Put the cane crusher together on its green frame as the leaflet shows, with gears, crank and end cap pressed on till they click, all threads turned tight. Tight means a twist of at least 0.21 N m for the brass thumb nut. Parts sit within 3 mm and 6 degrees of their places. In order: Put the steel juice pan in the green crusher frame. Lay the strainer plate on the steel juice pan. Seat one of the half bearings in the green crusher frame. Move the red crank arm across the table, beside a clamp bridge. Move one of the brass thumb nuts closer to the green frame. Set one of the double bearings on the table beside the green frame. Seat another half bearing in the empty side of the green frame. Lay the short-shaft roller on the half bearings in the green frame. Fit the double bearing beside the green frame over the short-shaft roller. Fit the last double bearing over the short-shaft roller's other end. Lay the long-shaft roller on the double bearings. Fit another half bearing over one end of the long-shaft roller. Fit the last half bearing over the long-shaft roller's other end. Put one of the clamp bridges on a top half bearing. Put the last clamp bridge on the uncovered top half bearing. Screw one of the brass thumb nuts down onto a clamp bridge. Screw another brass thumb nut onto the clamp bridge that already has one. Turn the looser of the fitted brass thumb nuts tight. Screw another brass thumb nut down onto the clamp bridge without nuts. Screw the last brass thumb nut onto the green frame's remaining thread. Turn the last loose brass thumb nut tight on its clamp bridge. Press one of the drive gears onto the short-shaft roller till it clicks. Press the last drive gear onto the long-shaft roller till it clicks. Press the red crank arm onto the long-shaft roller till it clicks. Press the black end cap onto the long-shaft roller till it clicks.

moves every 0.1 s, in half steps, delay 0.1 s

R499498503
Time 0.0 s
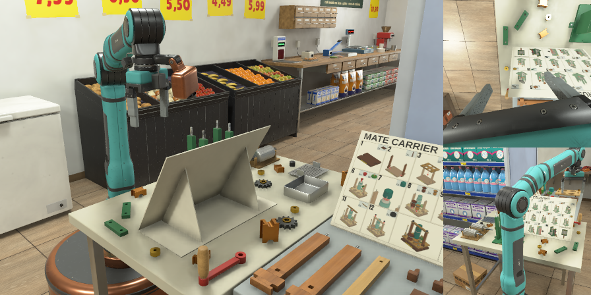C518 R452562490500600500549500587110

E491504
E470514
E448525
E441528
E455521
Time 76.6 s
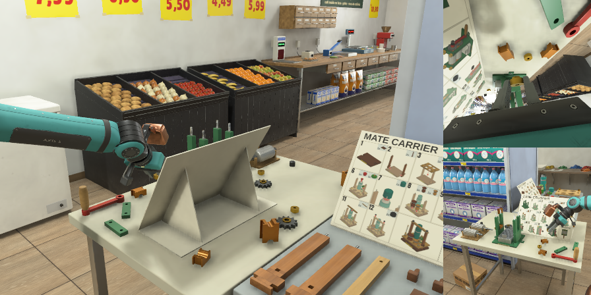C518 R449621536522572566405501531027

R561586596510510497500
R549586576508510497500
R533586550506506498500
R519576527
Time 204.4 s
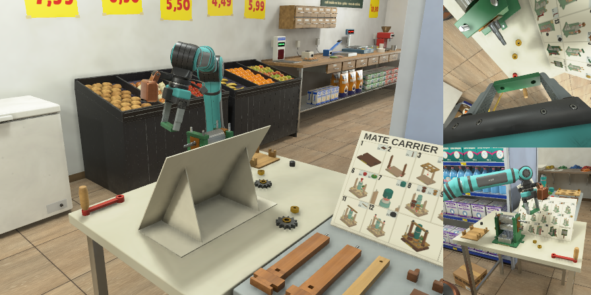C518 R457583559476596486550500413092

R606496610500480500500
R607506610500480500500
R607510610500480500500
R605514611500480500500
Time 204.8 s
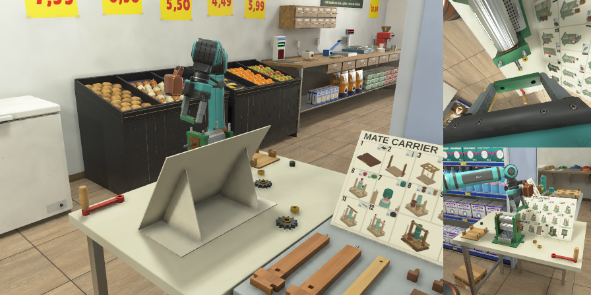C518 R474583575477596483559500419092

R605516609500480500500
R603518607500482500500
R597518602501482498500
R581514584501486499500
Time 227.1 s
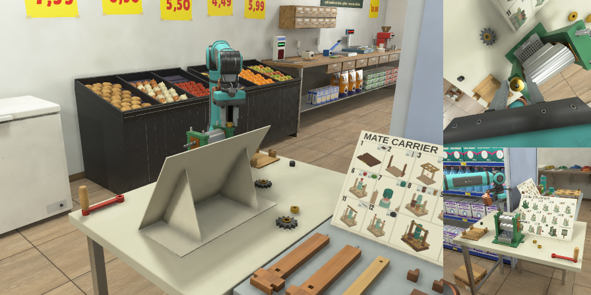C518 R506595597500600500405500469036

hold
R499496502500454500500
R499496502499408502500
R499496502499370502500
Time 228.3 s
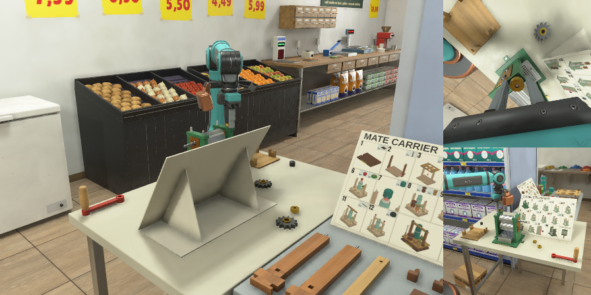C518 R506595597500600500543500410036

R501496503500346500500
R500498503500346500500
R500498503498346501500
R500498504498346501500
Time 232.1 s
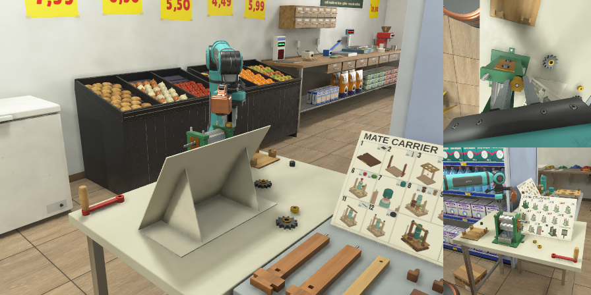C518 R506595597500600500595500468025

R502498503500654500500
R501498504500654500500
R500498503500654500500
R501498503498654499500
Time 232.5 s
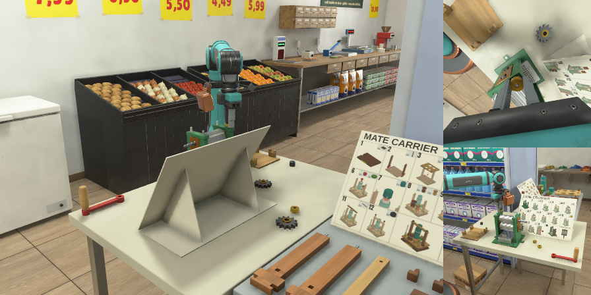C518 R506595597500600500530500405025

R502498502498654500500
R502498504498654500500
R501498504498654500500
R502498504500648500500
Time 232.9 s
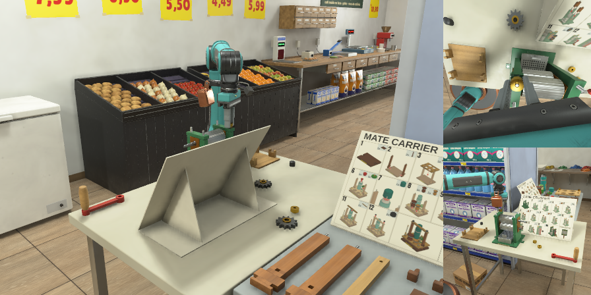C518 R506595597500600500450500413025

R501498502500622500500
R500498503500592500500
R501496503500556500500
R501496503500530500511
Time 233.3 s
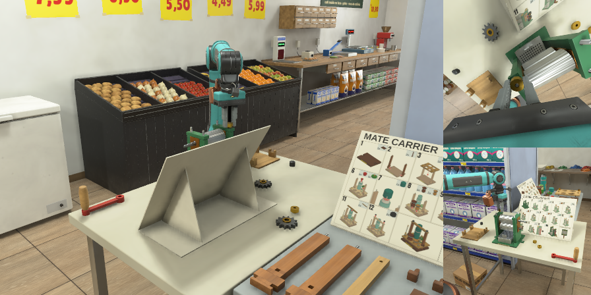C518 R506595597500600500408500460025

R501496503500514500500
hold
R501498503
hold
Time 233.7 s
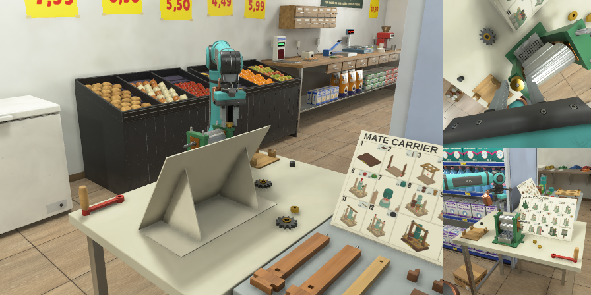C518 R506595597500600500405500469036

hold
R501498503500454500500
R501498503500408500500
R499498502500368500500
R501496503500352500500
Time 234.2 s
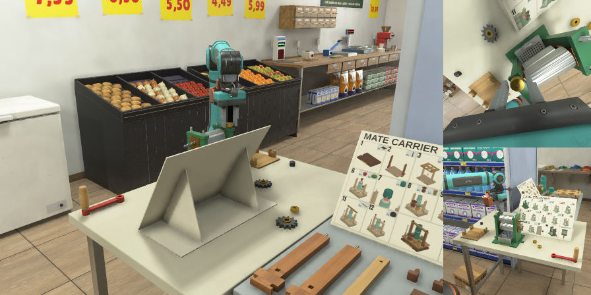C518 R506595597500600500412500453036

R500496503500348500500
R500496503498346501500
R499498503498346501500
R501498504498346501500
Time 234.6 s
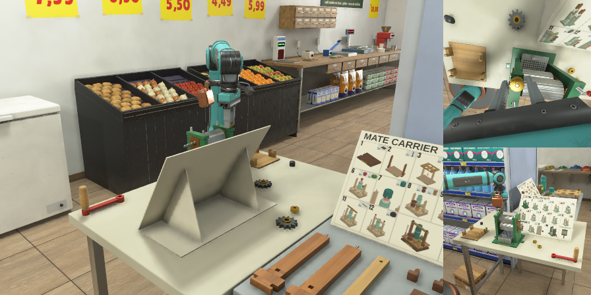C518 R506595597500600500472500404036

R500498504500346500500
R502498502500346500500
R501498503500346500500
R501498503500346500500
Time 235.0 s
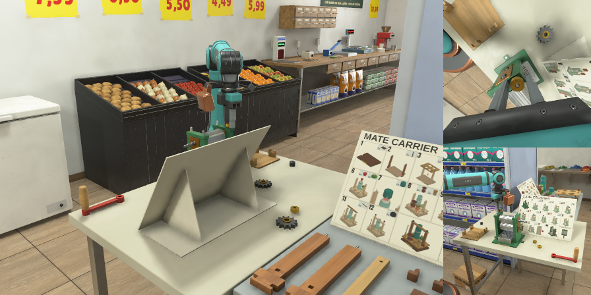C518 R506595597500600500552500414036

R500496503500346500500
R500496503500346500500
R501496502500346500500
R500498502500346500500
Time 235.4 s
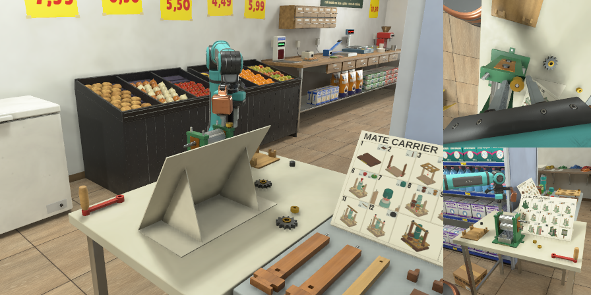C518 R506595597500600500598500480036

R500498502500346500500
R502498502500346500500
R501496503500346500500
R500496503500346500500
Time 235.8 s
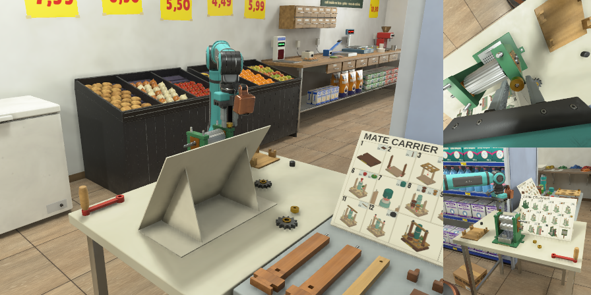C518 R506595597499600500581500559036

R500498503500346500500
R499498503500352500500
R501498504502378499500
R500498504502410500500
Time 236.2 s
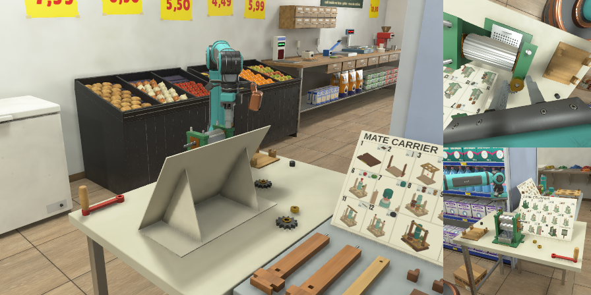C518 R506595597500600499511501599036

R500498502502444500500
R500498502500470500500
hold
hold
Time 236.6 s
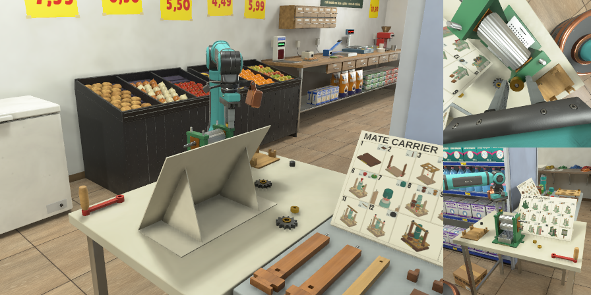C518 R506595597500600500471500596036

hold
R501496503500500500464
hold
hold
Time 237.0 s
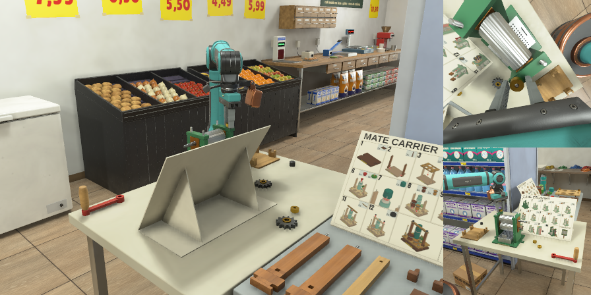C518 R506595597500600500469500595026

hold
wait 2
R501498503500546500500
R501498503500592500500
R501498502500632500500
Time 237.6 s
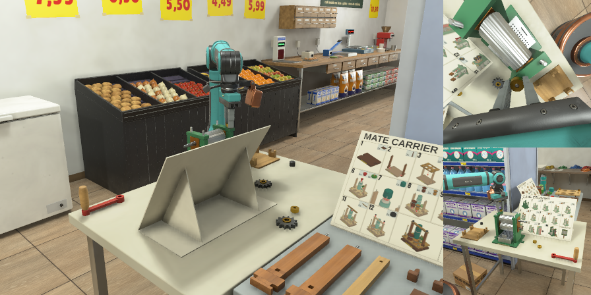C518 R506595597500600500472500596025

R501498504500646500500
R500498504498652500500
R501498504498652500500
R502498504500654500500
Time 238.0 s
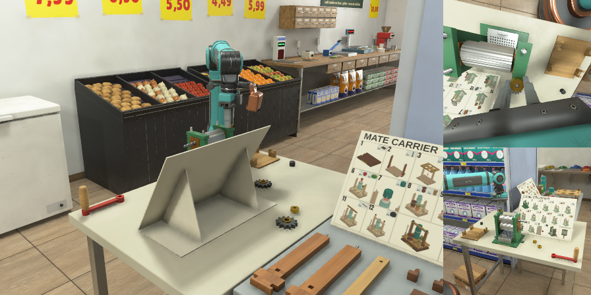C518 R506595597500600500544500590025

R501498502500654500500
R500498503498654499500
R501498503498654499500
R501498502498654499500
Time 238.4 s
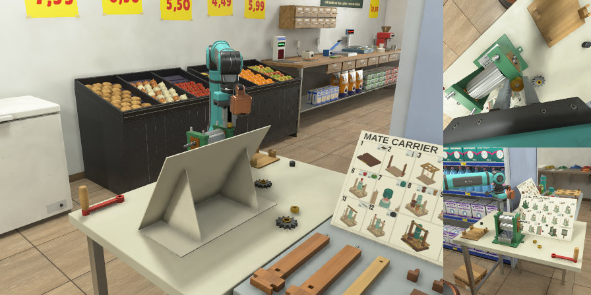C518 R506595597500600500596500529025

R502498502498654500500
R500498502498654500500
R501498502498654501500
R501498502500654500500
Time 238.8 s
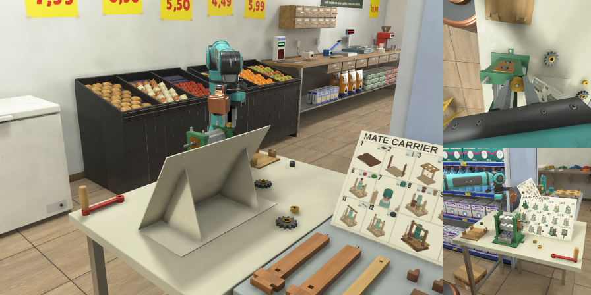C518 R506595597500600500591500458025

R500498503500654500500
R500498503500654500500
R501498503500654500500
R502498502500654500500
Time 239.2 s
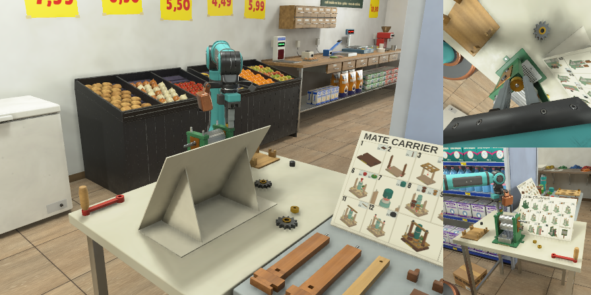C518 R506595597500600500521500402025

R500498504498654500500
R501498504498654500500
R500498504500648500500
R500498503500624500500
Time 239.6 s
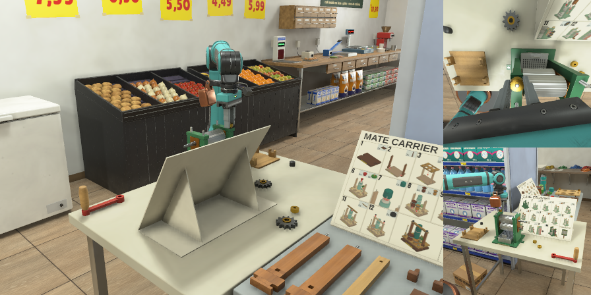C518 R506595597500600500442500419025

R500498503500592500500
R501496503500556500500
R501496503500530500511
hold
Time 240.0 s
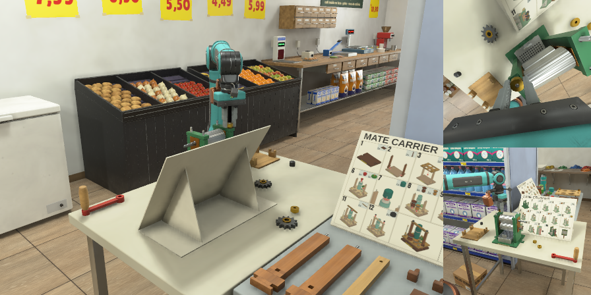C518 R506595597500600500407500464025

hold
R501498503
hold
hold
R501498504500454500500
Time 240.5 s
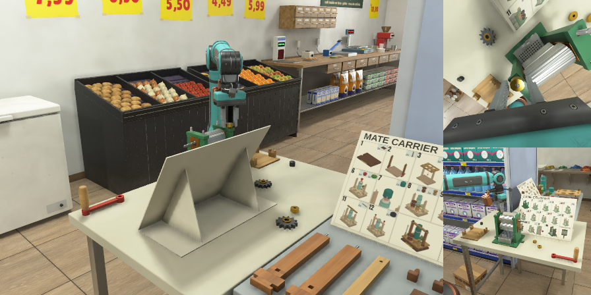C518 R506595597500600500405500469036

R501498504500408500500
R499498502500368500500
R499498502500354500500
R500498503499348502500
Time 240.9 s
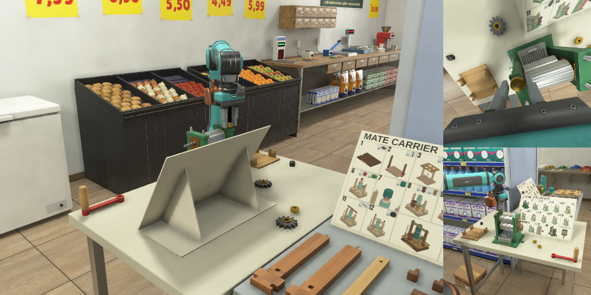C518 R506595597500600500429500430036

R500496503498348501500
R502496504498346501500
R501496502500346500500
R502498502500346500500
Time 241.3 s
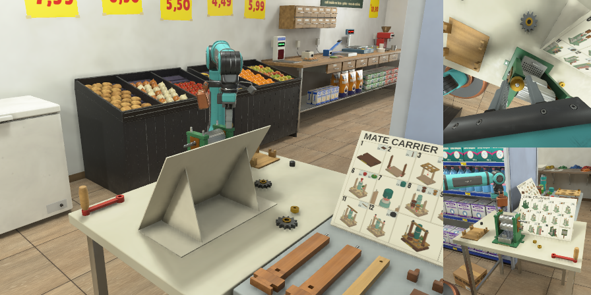C518 R506595597500600500503500400036

R502498502500346500500
R501498503500346500500
R501496503500346500500
R500496503500346500500
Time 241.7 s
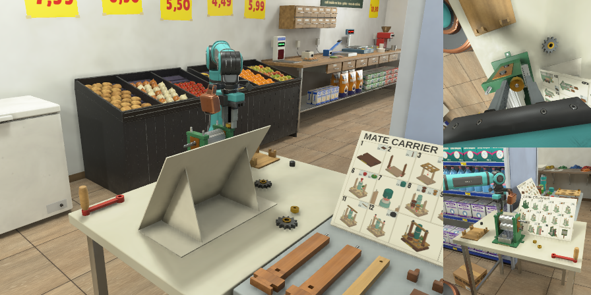C518 R506595597500600500575500434036

R500496503500346500500
R500498504498346501500
R501498504498346500500
R500498504500346500500
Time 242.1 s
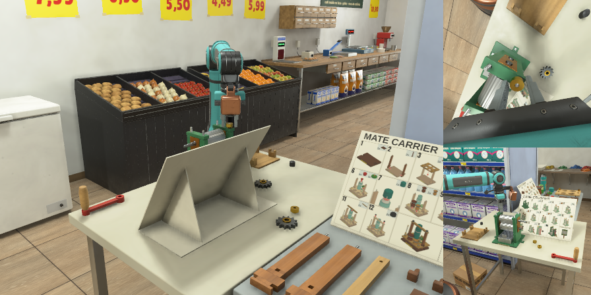C518 R506595597499600500599501511036

R500498502500346500500
R499498502502346501500
R500498503500346500500
R500496503500346500500
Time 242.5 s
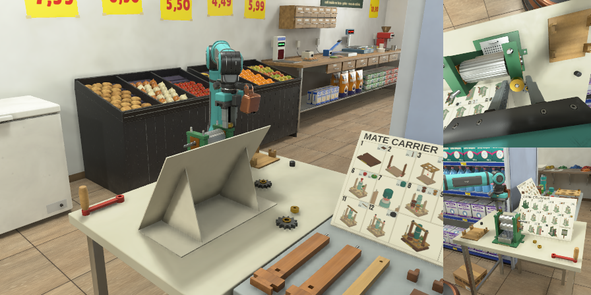C518 R506595597499600500559501581036

R501496502502352499500
R501498502502378499500
R502498502502410500500
R502498502500444500500
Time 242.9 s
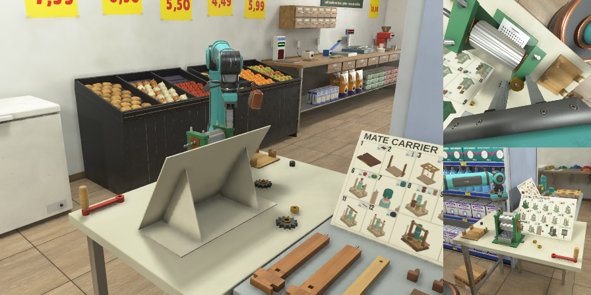C518 R506595597500600500487500599036

R502496502500470500500
hold
hold
hold
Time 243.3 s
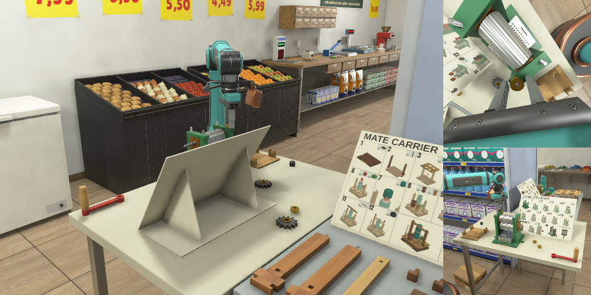C518 R506595597500600500469500595036

R499498504500500500464
hold
hold
hold
hold
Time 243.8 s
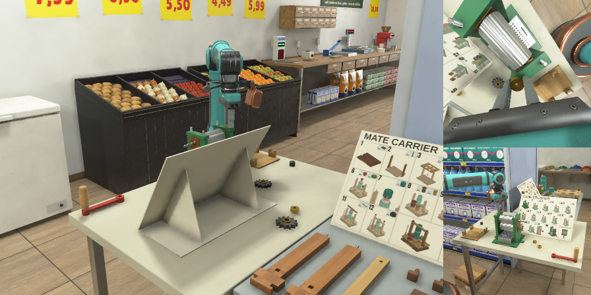C518 R506595597500600500469500595025

hold
R501498503500544500500
R501498503500590500500
R501498502500628500500
R500498502500644500500
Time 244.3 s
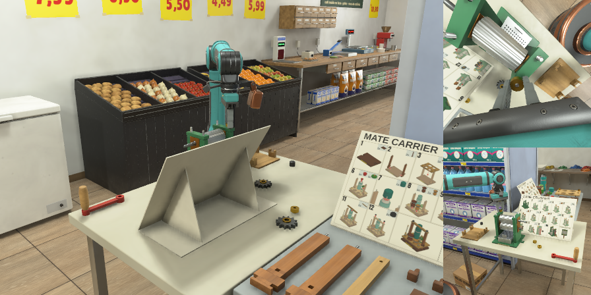C518 R506595597500600500494500600025

R500498504500648500500
R501498504500650500500
R500498504498650501500
R500498503498650501500
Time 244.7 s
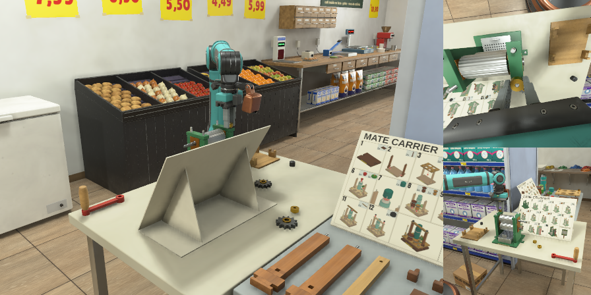C518 R506595597500600500567500574025

R500498503500650500500
R501498503500650500500
R501498503500652500500
R501498504500652500500
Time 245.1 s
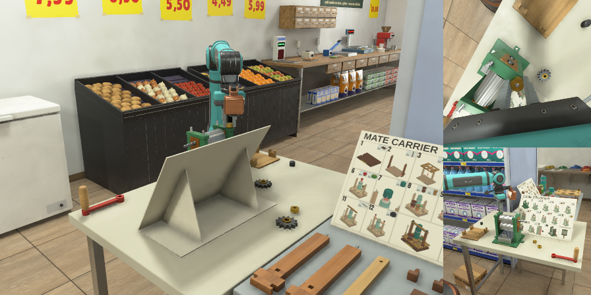C518 R506595597500600500600500503025

R500498504500652500500
R501498504500650500500
R502498504500650500500
R501498504500650500500
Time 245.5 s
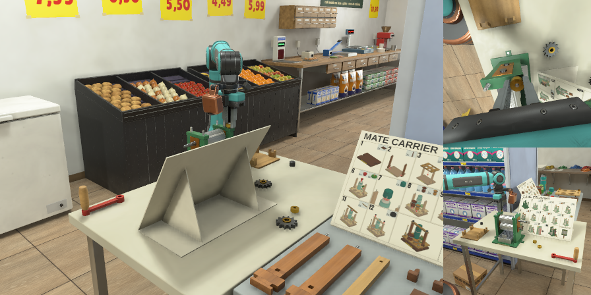C518 R506595597500600500577500437025

R500498503500650500500
R501498503500650500500
R501498502500650500500
R502498504500650500500
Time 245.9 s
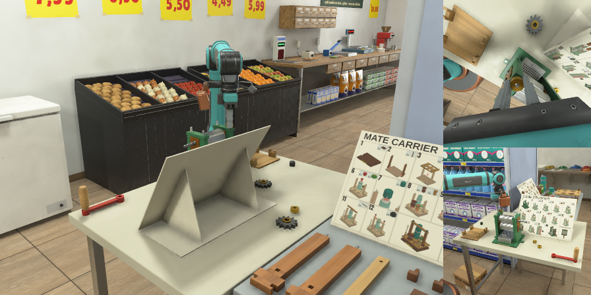C518 R506595597500600500498500400025

R500498504500652500500
R501498504500646500500
R502498503500622500500
R500498503500590500500
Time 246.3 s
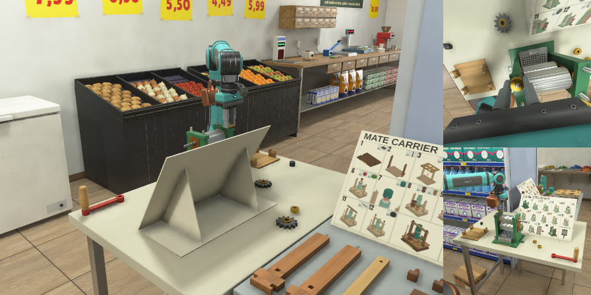C518 R506595597500600500433500426025

R500498503500556500500
R501498503500530500511
hold
hold
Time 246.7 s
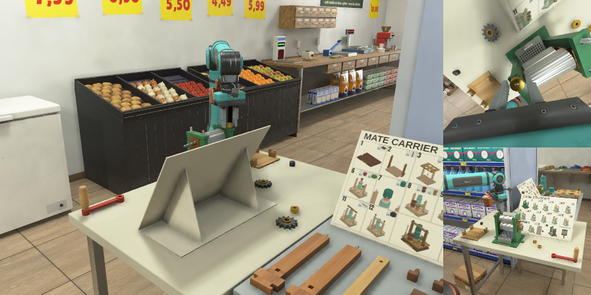C518 R506595597500600500409500458035

hold
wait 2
R501482503
R499464502500498500500
R495444498500488500500
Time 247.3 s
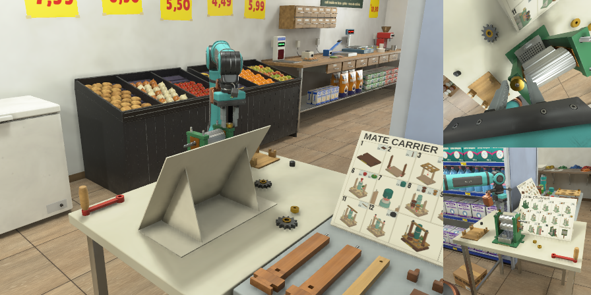C518 R506595597500600500409500460036

R484432491500474500514
R464440477500456500500
R441454461499440502500
R416474442499424502500
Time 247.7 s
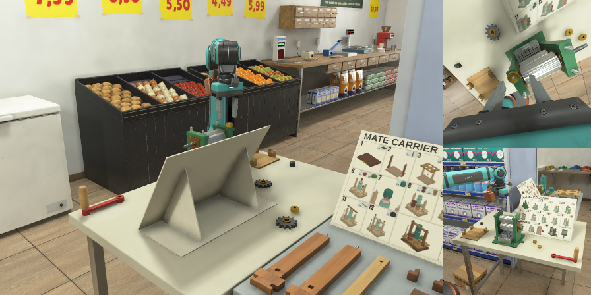C518 R503585595500600500415500447050

R397486428499412502500
R385492419500404500500
R378496417500400500500
R380502418500400500500
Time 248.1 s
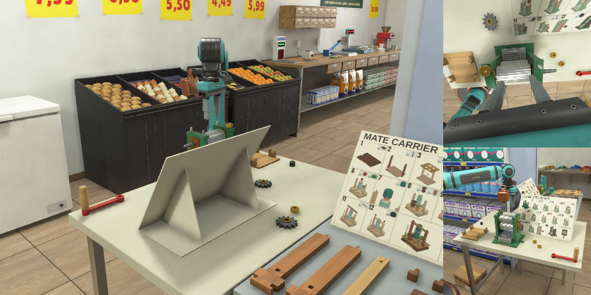C518 R487583584500600500448500414050

R383512421498402501500
R391534426498404501500
R400560431498404502500
R411588438498402502500
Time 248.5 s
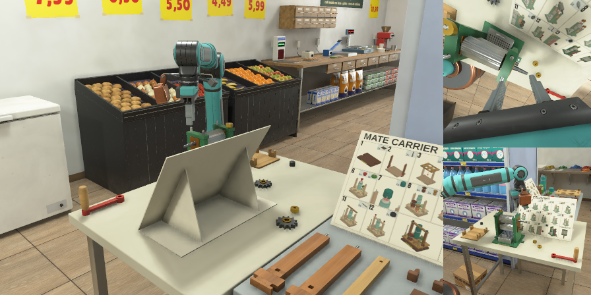C518 R469586571500600500499500400050

R421606448498400502500
R430618452500398502500
R436626458499398502500
R440630459499398502500
